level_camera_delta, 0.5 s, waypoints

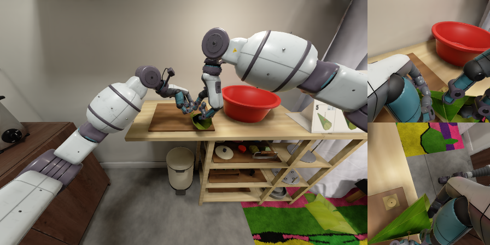R 67 276 467, -48 81 33, 45 55 -70, 14, tips 22 34 153, 23 83 155, 9 54 92. L 35 310 519, 50 81 -31, -40 -10 -91, 0, tips 24 -49 132, 28 -66 135, 9 -56 78. Base. Head 0 36. Camera 402, 0 58 81, 100 0 0

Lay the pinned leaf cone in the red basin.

R550454458500500500501t500499500i500500500m500500500 L499470500501501505500t501495498i501505497m500500500 B500500500
